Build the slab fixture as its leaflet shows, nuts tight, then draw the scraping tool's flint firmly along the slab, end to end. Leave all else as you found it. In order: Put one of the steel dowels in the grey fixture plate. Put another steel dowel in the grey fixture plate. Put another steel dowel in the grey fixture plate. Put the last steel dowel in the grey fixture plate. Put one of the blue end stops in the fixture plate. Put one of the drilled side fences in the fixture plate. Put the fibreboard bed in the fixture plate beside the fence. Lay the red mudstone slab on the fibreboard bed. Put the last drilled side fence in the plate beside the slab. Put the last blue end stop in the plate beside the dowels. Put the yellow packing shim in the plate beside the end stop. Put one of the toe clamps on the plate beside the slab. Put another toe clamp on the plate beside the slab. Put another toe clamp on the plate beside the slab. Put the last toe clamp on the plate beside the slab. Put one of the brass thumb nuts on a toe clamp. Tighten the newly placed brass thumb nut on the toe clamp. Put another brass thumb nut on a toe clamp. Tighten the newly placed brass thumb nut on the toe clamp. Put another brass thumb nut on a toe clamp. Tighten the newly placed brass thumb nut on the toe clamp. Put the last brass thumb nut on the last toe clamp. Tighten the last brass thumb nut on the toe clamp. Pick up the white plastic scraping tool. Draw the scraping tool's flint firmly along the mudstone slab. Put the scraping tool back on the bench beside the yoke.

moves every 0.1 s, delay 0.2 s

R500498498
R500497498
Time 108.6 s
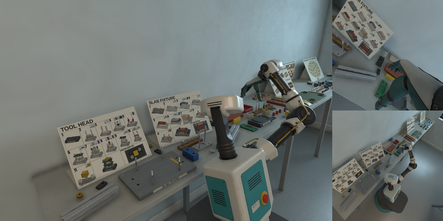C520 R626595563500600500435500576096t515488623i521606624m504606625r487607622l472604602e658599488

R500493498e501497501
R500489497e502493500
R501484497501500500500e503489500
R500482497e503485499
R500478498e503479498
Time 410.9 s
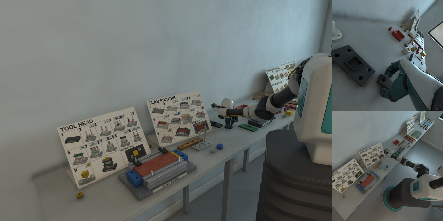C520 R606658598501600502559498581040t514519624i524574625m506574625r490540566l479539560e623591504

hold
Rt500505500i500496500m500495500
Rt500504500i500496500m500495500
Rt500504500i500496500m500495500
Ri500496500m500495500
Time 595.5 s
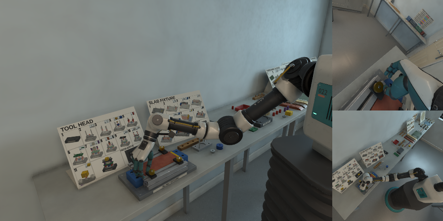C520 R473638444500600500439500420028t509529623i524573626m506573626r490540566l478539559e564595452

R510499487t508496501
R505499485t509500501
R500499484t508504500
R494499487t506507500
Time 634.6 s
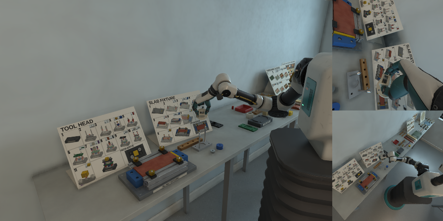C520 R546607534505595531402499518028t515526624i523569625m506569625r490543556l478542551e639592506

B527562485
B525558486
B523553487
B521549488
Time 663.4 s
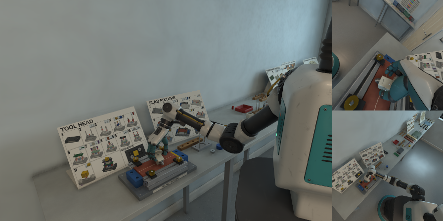C520 R487634470502600502421503439049t516515624i524578625m507579625r490541566l479539559e565599441

R502497496514499510500
R503498496514500510500
R502499495513500510500
R503501494513499510500
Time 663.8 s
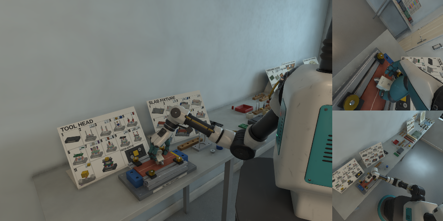C520 R488634470487597520421502438049t515515624i524578625m507579625r490541566l479539559e575605437

R502502495514499510500
R502502495514499510500
R502502495513500510500
R502503495513500510500
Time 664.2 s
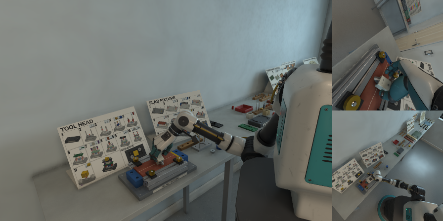C520 R488634469472588538421502438048t515515624i524578625m507579625r490541566l479539559e586611430

R502503496514500510500
R502503496514499510500
R502503496514499510500
R502504496514500510500
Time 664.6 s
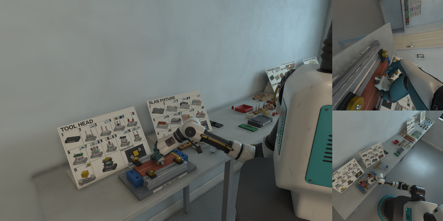C520 R489635468460575552421501438048t515515624i524578625m507579625r490541566l479539559e593614423

R501503496514500510500
R501503496514500511500
R501504496513500511500
R501505497513500510500
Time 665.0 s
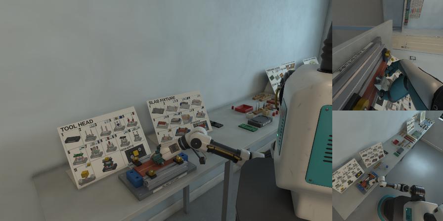C520 R489636468451560563422501438048t515515624i524578625m507579625r490541566l479539559e598616417

R500505498514500510500
R498507501514500510500
R496510503514500510500
R496510505513500509500
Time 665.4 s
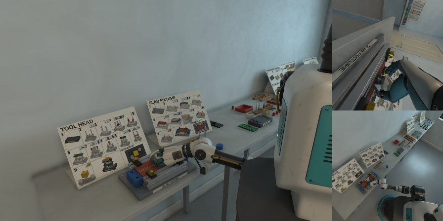C520 R489638468442537573422499438048t515515624i524578625m507579625r490541566l479539559e603618408

R497506503
R499501501503500502500
hold
R500499499
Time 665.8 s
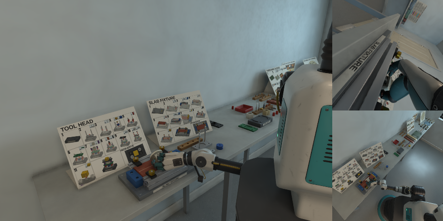C520 R488640469440524576422499438048t515515624i524578625m507579625r490541566l479539559e603618407

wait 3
R498499500
hold
R499499499
hold
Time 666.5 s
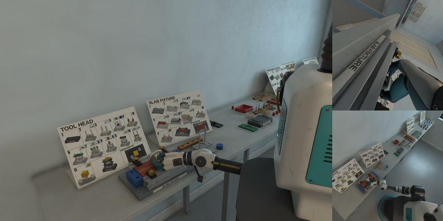C520 R487640469440523576422499438048t515515624i524578625m507579625r490541566l479539559e603618408

hold
Rt500501500i500499500m500499500
Rt500505500i500495500m500495500
hold
Rt499505500i500495500m500495500
Rt499504500i500495500m500495500
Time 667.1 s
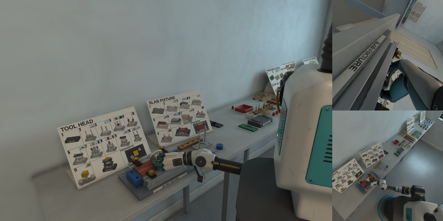C520 R487641469440524576422499438041t516518624i524575625m507575625r490541566l479539559e603618408

Rt500504500i500495500m500495500
Rt500504500i500495500m500495500
Rt500504500i500495500m500495500
Rt500499500i499500500m500497500
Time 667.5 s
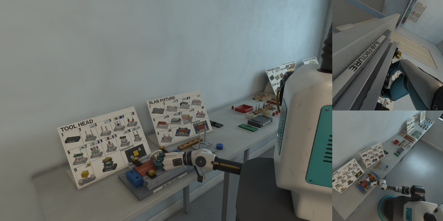C520 R487641469440524576422499438033t515522624i524570625m507570625r490541566l479539559e603618408

Rt501512497i499495499m499495498r500500499l500500499
Rt502525493i499490497m499490496r500500497l500500498
Rt503533489i499485495m499487494l501500497
Rm500486494r500500497
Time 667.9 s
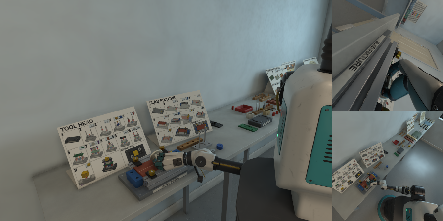C520 R487641469440524576422499438030t515523624i523568625m506568625r490541565l479539559e603618408

Ri498484495m500485494r500500497l501501497
hold
Rt503531489r500500497l500500498
Rr500500497l500500498
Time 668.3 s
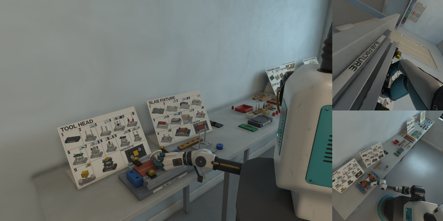C520 R487640469440524576422499438028t515524624i524567625m507567625r490540561l479539555e603618408

hold
R500496500
R502485501498503498500r500501498l500501499
R505475503495506496500
R507474504492509495500
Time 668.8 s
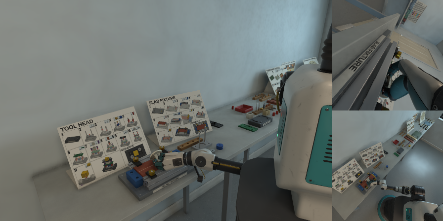C520 R488640469440524576421499438028t515524624i524567625m507567625r490540558l479540553e603618407

R509480506491510495500r499501499l500501499
R509484507490511495500
R509485508490511495500
R509485508490511495500r500501499
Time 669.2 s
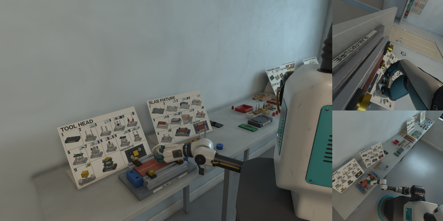C520 R490632471449534579416499446028t515524624i524567625m507567625r490541557l478541552e602618407

R510485507490511495500
R510485507489512496500
R510485507489512496500
R509486508489511497500
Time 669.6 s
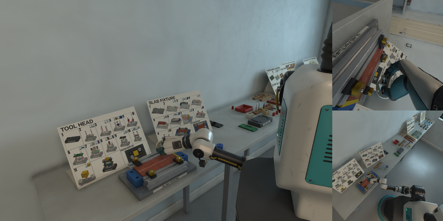C520 R495627476466550579408499461028t515524624i524567625m507567625r490543556l478541551e600618410

R509485508489511497500
R510486508489511497500
R510485508489511498500
R510486508489511498500
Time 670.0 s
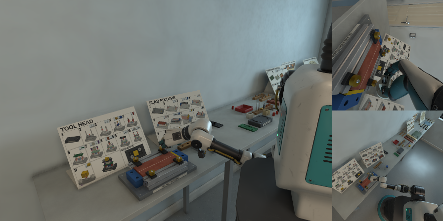C520 R499623479479562575403499474028t515524624i524567625m507567625r490543556l478541551e598617415

R510485508489511499500
R510485508488511499500
R510485508488511500500
R510486509488511500500
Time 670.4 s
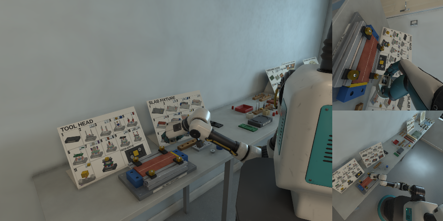C520 R504619482492574567401499489028t515524624i524567625m507567625r490543556l478541551e596614423

R510486509489511500500
R511486509489511501500
R511485508489511501500
R511485508489511502500
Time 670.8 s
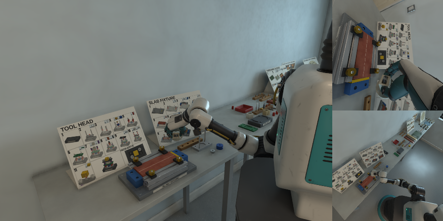C520 R508614486502584555400500504028t515524624i524567625m507567625r490543556l478541551e596609434

R511486508489511502500
R511487508489510503500
R510487508490509503500
R507491505493506502500
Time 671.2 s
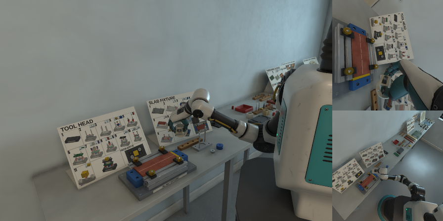C520 R513609489508591540402500519028t515524624i524567625m507567625r490543556l478541551e600601446

hold
R499498498
Rt504531489m498485494
hold
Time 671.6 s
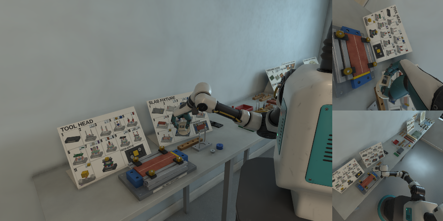C520 R516607492509595530404500528028t515524624i524567625m507567625r490543556l478541551e606592454

hold
hold
B499499500
B498496501
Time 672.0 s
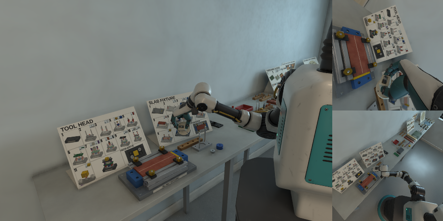C520 R516606491508595530404500528028t515524624i524567625m506567625r490543556l478541551e606593454

B497493502
B497491502
B496488503
B494486503
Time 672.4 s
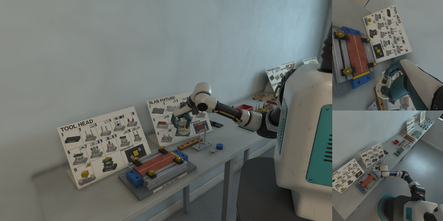C520 R516606492508595530404500527028t515524624i524567625m506567625r490543556l478541551e607592455

B493483504
B492481505
B491478506
B490476506
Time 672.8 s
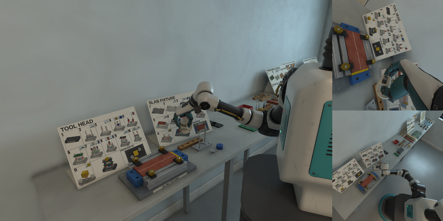C520 R519607496508595530404500527028t515524624i524567625m506567625r490543556l478541551e610592460

B490473506
B489472506
B488470507
B487468508
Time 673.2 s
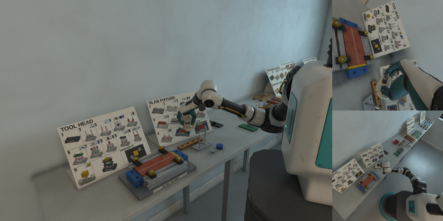C520 R525606504508595530403500525028t515524624i524567625m506567625r490543556l478541551e617592471

B486465509
B486464509
B485463509
B485462509
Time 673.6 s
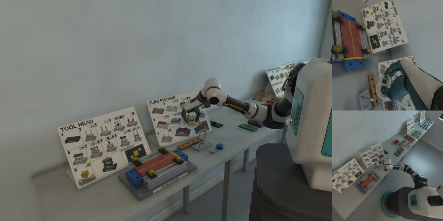C520 R531606513507595531403500522028t515524624i524567625m506567625r490543556l478541551e625592482

B484460509
B484459510
Rt502531489 B483457510
B483457510
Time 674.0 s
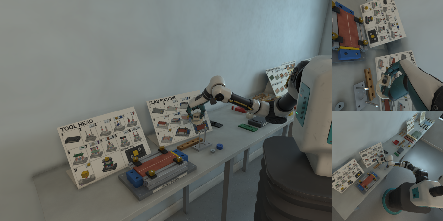C520 R539607524506595531402500520028t515524624i524567625m506567625r490543556l478541551e633593496

B482456511
B482456511
B482455511
B482455511
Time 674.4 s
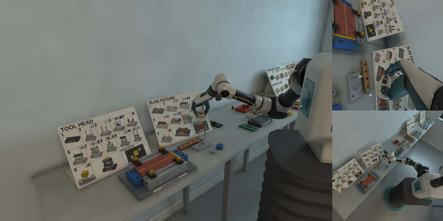C520 R546607535505595531401500517028t515524624i524567625m506567625r490543556l478541551e640592508

B482455511
B483456510
B482455511
B482455511
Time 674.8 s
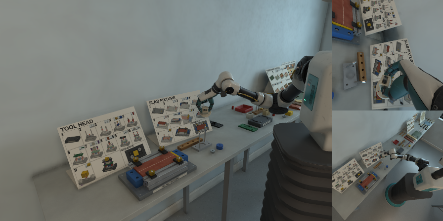C520 R555607549504595531401500514028t515524624i524567625m506567625r490543556l478541551e649593524

B483456511
B483457510
B484459510
B484459510
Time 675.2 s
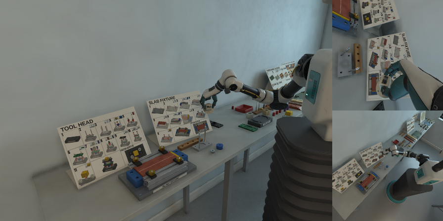C520 R562606562503595531401500511028t515524624i524567625m506567625r490543556l478541551e657593541

B484460509
B484462509
B486464509
B486465509
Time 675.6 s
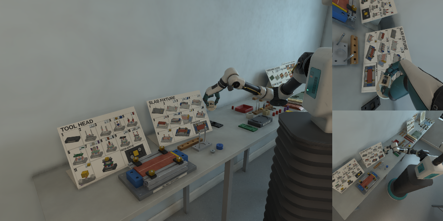C520 R570606576502595531400500508028t515524624i524567625m506567625r490543556l478541551e666593559

B487467508
B487468507
B488471507
B489473507
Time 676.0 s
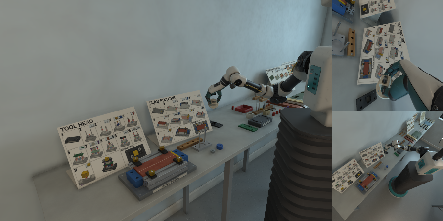C520 R575606587501595531400500505028t515524624i524567625m506567625r490543556l478541551e671593572

B490475506
B491476505
B492479505
B493482505
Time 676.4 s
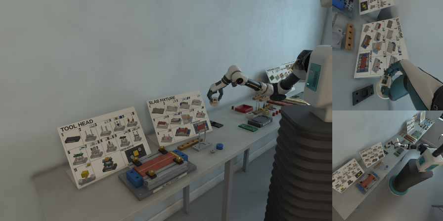C520 R579606595501595531400500504028t515524624i524567625m506567625r490543556l478541551e674593580

B493485504
B494487503
B496490502
B497492502
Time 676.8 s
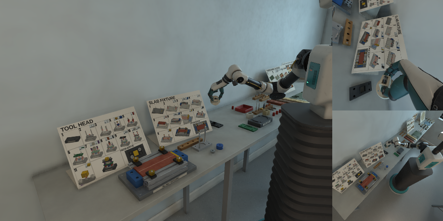C520 R581607601501595531400500502028t515524624i524567625m506567625r490543556l478541551e677593587

B498495501
B499497501
hold
hold
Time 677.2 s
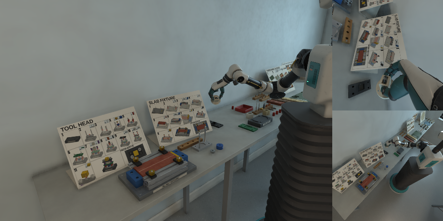C520 R582606603500595531400500502028t515524624i524567625m506567625r490543556l478541551e679593590

hold
hold
hold
R500504507496504501500
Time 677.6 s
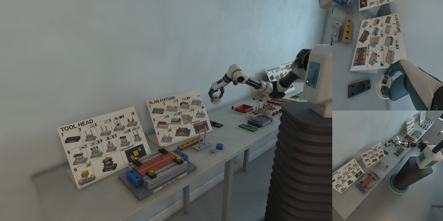C520 R582606603500595531400500502028t515524624i524567625m506567625r490543556l478541551e679593591

R500509515491508501500
R500513521489511501500
R499513520489511502500
R498513519489511503500
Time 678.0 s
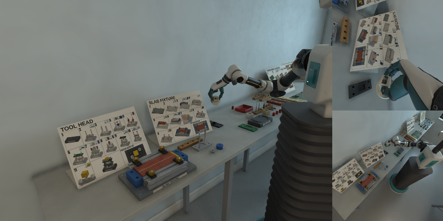C520 R582609606501597526400500507028t515524624i524567625m506567625r490543556l478541551e680590594

R498513518489511503500
R498513517490511503500
R497513517490511504500
R496513517490511504500
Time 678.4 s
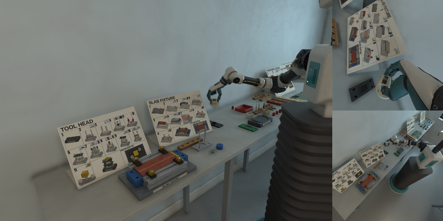C520 R581615614502599510402500522028t515524624i524567625m506567625r490543556l478541551e682585597

R496513517490511505500
R495513516490511505500
R495513515490511505500
R494514514490511506500
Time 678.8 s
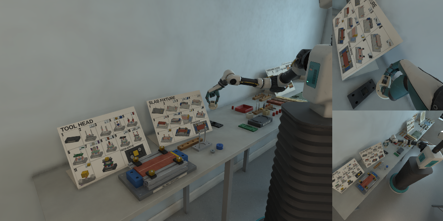C520 R579621620498600495407500536028t515524624i524567625m506567625r490543556l478541551e681584598

R493514513491511506500
R492513513491511506500
R492513512491511507500
R492514513492511507500
